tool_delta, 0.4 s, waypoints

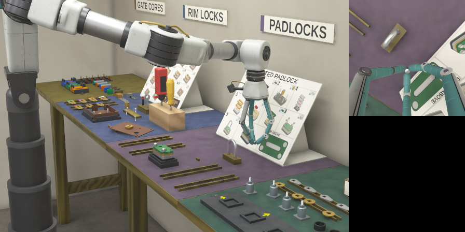R 256 559 1728, 1 100 0, 80 -1 60, 8, tips 0 -9 199, 9 5 199, -10 5 198. Base. Camera 628, 0 26 96, 100 1 0

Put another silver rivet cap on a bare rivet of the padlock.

R528449459501501479492t500505498i491496497m507496497
